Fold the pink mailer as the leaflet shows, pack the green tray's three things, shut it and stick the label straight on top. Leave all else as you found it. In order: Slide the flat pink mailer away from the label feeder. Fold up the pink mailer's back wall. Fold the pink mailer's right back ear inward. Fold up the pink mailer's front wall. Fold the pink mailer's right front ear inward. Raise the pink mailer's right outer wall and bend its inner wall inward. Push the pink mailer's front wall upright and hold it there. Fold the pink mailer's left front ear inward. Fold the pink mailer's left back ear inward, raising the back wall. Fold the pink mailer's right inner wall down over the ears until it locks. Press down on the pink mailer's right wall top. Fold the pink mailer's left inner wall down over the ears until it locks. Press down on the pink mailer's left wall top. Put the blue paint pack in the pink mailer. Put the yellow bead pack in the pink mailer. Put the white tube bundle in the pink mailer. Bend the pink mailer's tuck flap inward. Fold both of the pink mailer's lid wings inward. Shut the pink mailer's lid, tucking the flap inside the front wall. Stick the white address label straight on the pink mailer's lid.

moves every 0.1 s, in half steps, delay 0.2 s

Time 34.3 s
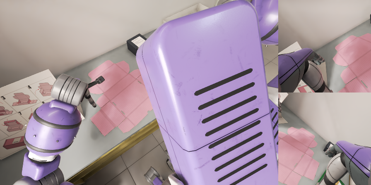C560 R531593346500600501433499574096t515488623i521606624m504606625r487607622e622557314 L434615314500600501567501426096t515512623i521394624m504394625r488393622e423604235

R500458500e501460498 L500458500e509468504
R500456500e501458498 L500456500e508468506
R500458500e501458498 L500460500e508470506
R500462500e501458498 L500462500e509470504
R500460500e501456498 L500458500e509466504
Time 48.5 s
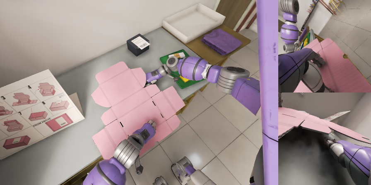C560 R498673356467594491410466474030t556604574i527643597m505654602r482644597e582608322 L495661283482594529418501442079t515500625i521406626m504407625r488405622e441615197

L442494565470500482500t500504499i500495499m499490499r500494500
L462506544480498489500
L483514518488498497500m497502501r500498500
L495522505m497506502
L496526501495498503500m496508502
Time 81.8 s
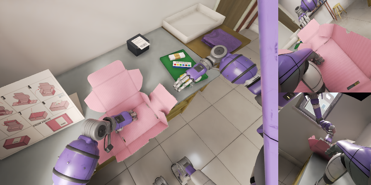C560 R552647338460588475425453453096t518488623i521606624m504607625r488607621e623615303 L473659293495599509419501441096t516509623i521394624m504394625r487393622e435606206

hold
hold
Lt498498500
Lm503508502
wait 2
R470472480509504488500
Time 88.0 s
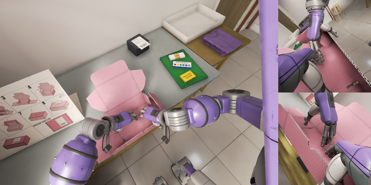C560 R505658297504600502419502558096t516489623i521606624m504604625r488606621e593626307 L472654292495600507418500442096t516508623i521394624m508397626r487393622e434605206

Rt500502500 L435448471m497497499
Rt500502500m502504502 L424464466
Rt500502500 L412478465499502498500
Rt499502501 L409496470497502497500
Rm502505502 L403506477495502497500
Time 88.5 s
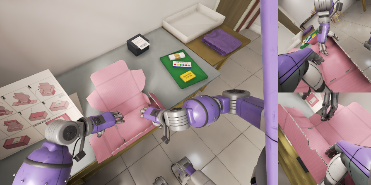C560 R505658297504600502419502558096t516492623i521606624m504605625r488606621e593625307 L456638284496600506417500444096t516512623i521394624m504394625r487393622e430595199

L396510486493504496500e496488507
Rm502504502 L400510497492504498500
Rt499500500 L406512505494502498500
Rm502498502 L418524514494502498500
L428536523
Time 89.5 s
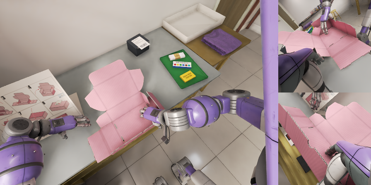C560 R505659297504600502419502558096t515492624i521606624m504611625r488606621e593625307 L413652286501600500415501447096t516512623i521394624m504394625r487393622e431595215

Rm501492502
Rt500500499
Rm501490503 L499504502500500500500
hold
Rt501501501m501489504 Lt512492502i500495498m500498500
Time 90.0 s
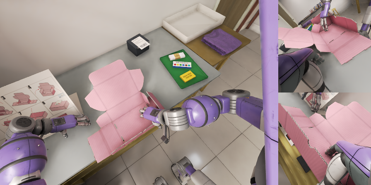C560 R504659297504600502418502558096t515492623i521606624m504610624r488606621e593625307 L412654287500600500415500447096t516512623i521394624m504394625r487393622e433596221

Lt544465498i502486494m500486498r499494498
Rm501488504 Lt559435482i504473483m500473492r498488495
Rm501487503 Lt542414461i505469476m500463482r496472484
Rt499501500m501486503 Lt502418454i503479482r496469479
Rm501486504 Lt480447469m501485489r497478483
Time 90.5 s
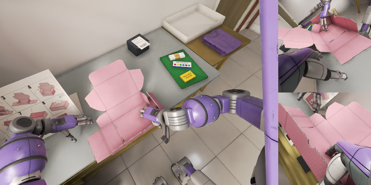C560 R504659297504600502418502558096t516492624i521606624m504610624r488606621e593625307 L412654287500600500415500447078t571466615i524373613m504372621r486384618e433596221

Rm501485504 Li501496496m501492493r499490490
Rt499500500 Lm500494494
Rm501484504 Lt494496499
hold
Rm501483504
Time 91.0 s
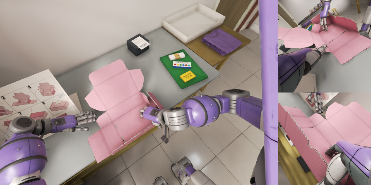C560 R504659297504600502418502558096t516492623i521606624m504609624r488606621e593625307 L412655287500600500415500447031t559398575i527356597m504347603r483355598e433596221

Lt501500500
Rm501483504 Lt501500500
Rm501482504
Lt498499500
Rm501481504
hold
Rm500481503
Rt500501500 Lt501500500
Rm501480503 L498504501
Rm501480503 L495528505500498500500t499500500
L494556509t497499500
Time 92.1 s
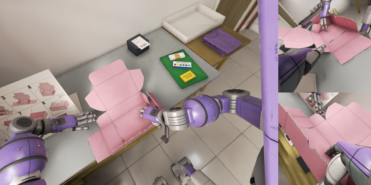C560 R504659297503600502418502558096t515492623i521606624m504608625r488606621e593625307 L412655287500600500415500447030t556396574i527356597m504346602r483355597e433596221

L511550513
Rm501480503 L533528517t499499500i501503504
Rt501500500 L541516494t501500500i503503503
L540510465i504499497e485512422
Rm502487503 L541494453t499500500i505496494e481500413
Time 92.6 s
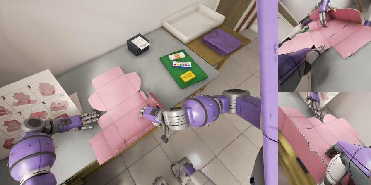C560 R504659297503600502418502558096t515493623i521606624m503603625r488606621e593625307 L415663290501600500416501445028t555396574i522359600m504346602r483355597e435599224

L540474459t499500500i505496495e483490421
Rm502489503 L543460468t501500500i501499499
L550460474499500498500
Rm502490503 L545476479489500493500
Rt499500500m502491503 L531498483479498486500
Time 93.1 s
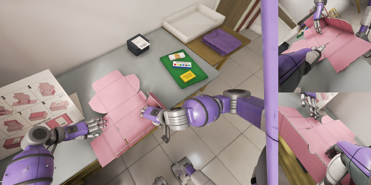C560 R504658297503600502418502558096t516492623i521606624m504602625r488606621e593625307 L427658279500600500416500446030t555396574i527356596m504346601r483355597e432599204

Rm502492503 L524506488476496481500
Rm502493503 L522504487474496481500
Rm502494503 L522498485473498483500
Rm502495503 L523494490473498483500
Rm502496503 L532494502483498487500
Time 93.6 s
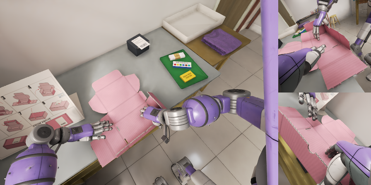C560 R505658297504600502418502558096t515492623i521606624m504602626r488606621e593625307 L435656273513597481417500444030t556396574i527357596m504346601r483355597e431599204

L541498517
Rm502497503 L542504529
Rm502498503 L537510541e506506524
Rm503499502 L530522545510496509500
L521532545523492516500
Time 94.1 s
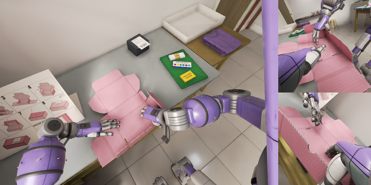C560 R505658297504600502418502558096t515491623i521606624m504603626r488606621e593625307 L446655276520594472418500443030t556396574i527357596m504346601r483355597e433601209

Rm503500502 L511522528520494511500
Rm502501502 L503506511509498504500
Rt501501500 L497476503
Rm502502502 L493446502
Rm503503502 L487428501
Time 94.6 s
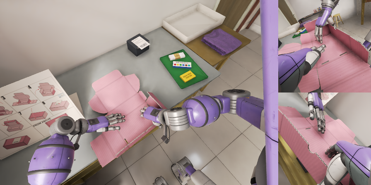C560 R505658297504600502419502558096t515492623i521606624m504603625r488606621e593625307 L450659284513598483420500440030t556396574i527357596m504346601r483355597e434603209

L486430496
Rm503504502 L490456477501502502500
L494486453503502503500
Rm502505502 L497504431505502503500
Rm502506502 L500506419507502504500e495470408
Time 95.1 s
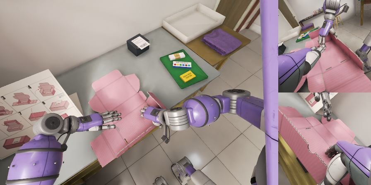C560 R505658297504600502419502558096t516492623i521606624m504603625r488606621e593625307 L448644280511598485419500441030t556396574i527357596m504346601r483355597e431597206

Rt499500500 L502504412507502504500
L503504408505502503500
L500506411505502503500
L499506415505502503500
Rm502499501 L498510419507502504500
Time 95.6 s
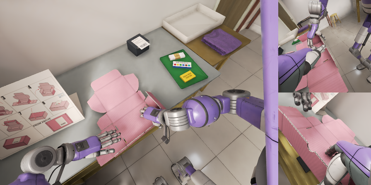C560 R505658297504600502419502558096t516492623i521606624m504610626r488606621e593625307 L448645257506599491418500442030t556396574i527357596m504346601r483355597e430588181

Rm502498501 L498514421507502504500
Rm502497501 L499524432509500506500
L501534447509500506500
Rm501495502 L506554470
L508572492
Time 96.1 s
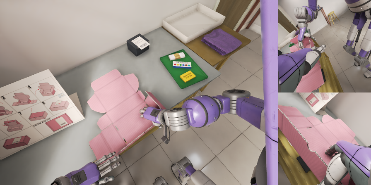C560 R505659297504600502419502558096t516491623i521606624m504610624r488606621e593625307 L448649237501600499418500443030t556396574i527357596m504346601r483355597e435570162

Rm501494503 L507566506
Rt499501500m501493503 L499540518500500500500
L485518542
Rm501492503 L471506563
L469502573r499500501
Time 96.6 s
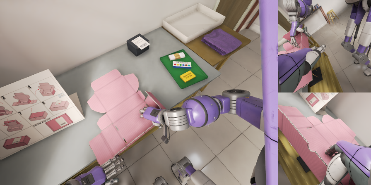C560 R505659297504600502418502558096t515492623i521606624m504610624r488606621e593625307 L450662237500600500418500443030t556396574i527357596m504346601r483355597e435575163

Rm501491504 L472504575e489550551
Rm501491504 L475504572r497500500
Rm501490504 L478504569
L489492565492504506500r499499498
Rm501489504 L503474561484506512500r500500499
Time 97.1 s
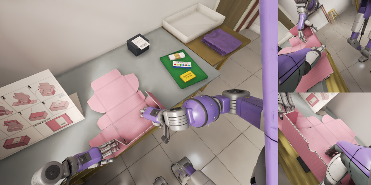C560 R504659297504600502418502558096t515492623i521606624m504609625r488606621e593625307 L442663255500600500418500443029t556396574i527357596m505347602r482355598e432589175

L522462549480506515500r501500500
Rm501489504 L539460539480502515500
Rm501489503 L548466529479502511500
Rm501488503 L553472520479502509500
Rt500500501 L556482506484500506500
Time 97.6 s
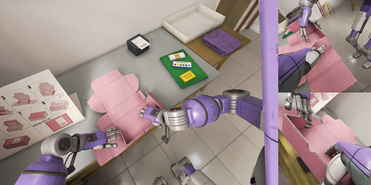C560 R504659297504600502418502558096t515492623i521606624m504608625r488606621e593625307 L447655268489598485417483448029t556396574i527358598m504346602r482355597e430594191

L555492496489500501500
Rm501488503 L537498493
Rm501487503 L511496497
L495466497508496494500i501499499
Rt501501500 L486434492516492488500e489462454
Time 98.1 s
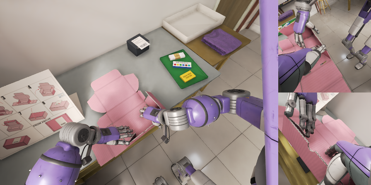C560 R504659297503600502418502558096t515491623i521606624m504608625r488606621e593625307 L459651268485596475417474451029t556396574i526358597m504346602r482355597e430596199

Rm501487503 L482450497518492478500i501499500e493470455
Rm501486503 L481492511518496472500e501494471
L479516524519498468500
L480522530519498468500i499500500
L481526534519498468500i500501500
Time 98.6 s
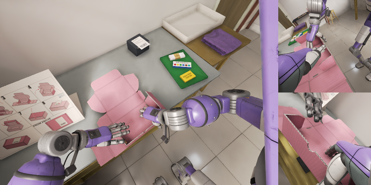C560 R504659297504600502418502558096t516492623i521606624m504608625r488606621e593625307 L456643268503599488417496445030t556396574i527356597m504346602r483355597e429591191

Rm501485503 L485526535517498467500
L495522526513496466500
Rt499500500 L509518513509494467500
L517514505507494467500
L519510505504494468500
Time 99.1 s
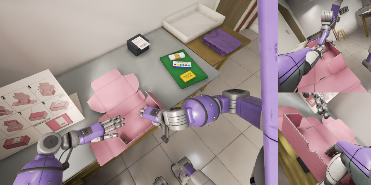C560 R504659297504600502418502558096t516492623i521606624m504607625r488606621e593625307 L454648276534594503423530444029t556396574i527357597m504346602r482355597e432599194

L512506503503496480500
Rt500501500
Rm501484504
L499502502498500499500
hold
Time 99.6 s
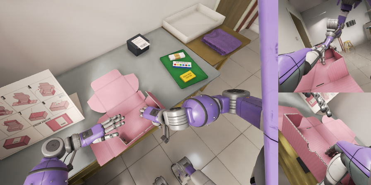C560 R504659297504600502418502558096t516492623i521606624m504607625r488606621e593625307 L458650277551586508432546443029t556396574i527357597m504346602r483355597e434605194

Rm501484503
hold
hold
Rm501483503
L499502502
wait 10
Rm501482502
hold
hold
hold
Rm501482503
hold
hold
hold
Rm500482503
Rm500482504
hold
Rm501481504
hold
hold
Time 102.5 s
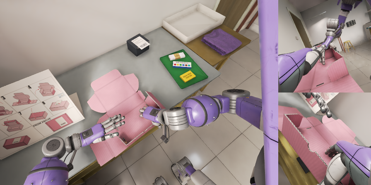C560 R504659297503600502418502557096t515492623i521606624m504607625r488606621e593625307 L458650277551586507432545443029t556396574i527357597m504346602r482355597e434605194

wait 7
Rt501500500m501481503
hold
hold
hold
Rt500501500
hold
hold
hold
Rt499500501
hold
Rt499501500
hold
Rt500502500
hold
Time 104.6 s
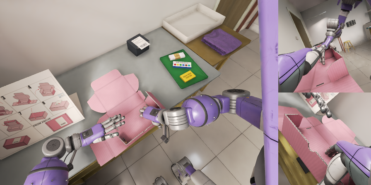C560 R504659297503600502418502557096t515492623i521606624m504607625r488606621e593625307 L458650277551586507432545443029t556396574i527357597m504346602r483355597e434605194

hold
hold
Rm501480502
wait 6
Rm500481503
hold
hold
Rt501501500
hold
hold
hold
hold
Rt500500501m501481504
hold
hold
Rm501480503
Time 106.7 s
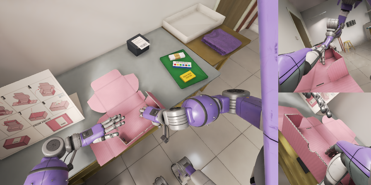C560 R504659297503600502418502557096t516492623i521606624m504607625r488606621e593625307 L458650277551586507432545443029t556396574i527357597m504346602r483355597e434605194

Rt500501500
hold
hold
hold
Rt499500500
hold
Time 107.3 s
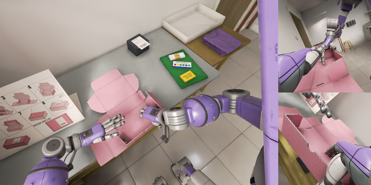C560 R504658297503600502418501557096t516492624i521606624m504606625r488606621e593625307 L458650277551586507432545443029t556396574i527357597m504346602r483355597e434605194

hold
Rm501481502
hold
hold
hold
hold
hold
hold
hold
hold
hold
Rm501481503
hold
hold
hold
hold
hold
hold
hold
hold
hold
hold
Rt501500500
hold
hold
hold
hold
Rt499501500
hold
Rm501481504
hold
hold
Rm501481503
hold
hold
hold
hold
hold
hold
hold
Rm501481502
hold
hold
hold
hold
hold
hold
hold
hold
hold
hold
hold
Rm501482503
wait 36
L454504503501492504500
L411506502502484507500
Rm500482503 L400512503502480509500e492488508
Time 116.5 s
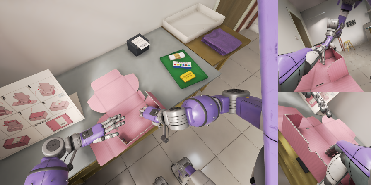C560 R504659297503600502418502558096t516493623i521606624m504606625r488606621e593625307 L458650277551586507432545443029t556396574i527357597m504346602r482355597e434605194

L407518507500480508500e494490515
L417524510500480508500
L426530514499480510500
L431540519499482512500
Rm501482503 L436548523496482514500
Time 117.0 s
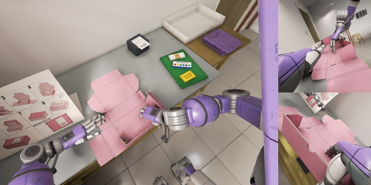C560 R504659297503600502418502557096t516493623i521606624m504606625r488606621e593625307 L435654278543589516440542432029t556396574i527357597m504346602r483355597e433603197

Rt500499500 L449552522495482513500
L462552519495484513500
L480546515497490510500
L493536513
L501524513
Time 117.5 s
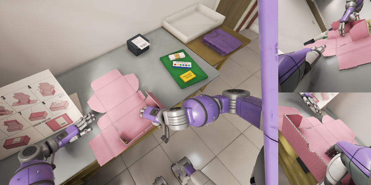C560 R504659297503600502418502557096t516491623i521606624m504607625r488606621e593625307 L419666283531593520448534422029t556396574i527357597m504346602r483355597e435606207

L504516516
L511510521
L516504527498500499500
L518502527499500498500
L516500525
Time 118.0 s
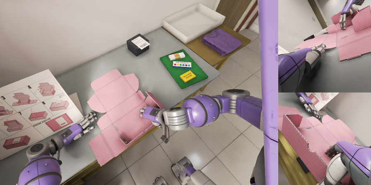C560 R504659297503600502418502557096t516491623i521606624m504607625r488606621e593625307 L419672287528594520448533421029t556396574i527357597m504346602r483355597e437609213

Rt500501500 L511494519504502501500
L504484516509506504500
L499470512511506505500
L497462512512506503500e488486489
Rt500501500 L498474508508504502500i499500501
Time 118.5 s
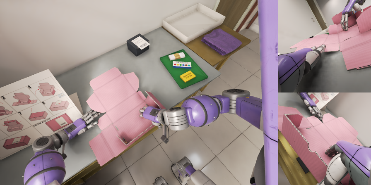C560 R504659297503600502418502557096t516492623i521606624m504607625r488606621e593625307 L423671293528593522447534423029t556396574i527357597m504347602r483355597e438609215

hold
Li499499499
hold
Li500499499
Li501499498
hold
